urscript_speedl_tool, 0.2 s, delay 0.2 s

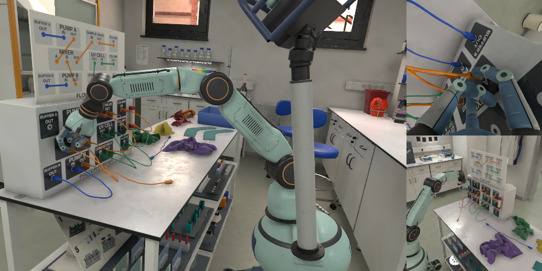R -427 304 849, -50 85 15, -81 -52 25, 19, tips 0 28 102, 11 -3 140, -12 -3 140. Base. Camera 455, 2 25 97, 100 -8 0

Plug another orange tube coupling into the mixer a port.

speedl(in_tool([0.003, 0.014, 0.006, 0.00, 0.00, 0.00]), a=5)
rq_move(243)
set_thumb([0.000, 0.000, 0.000])
set_index([0.000, 0.000, 0.000])
set_middle([0.000, 0.000, 0.000])
set_base([0.000, 0.000, 0.00])
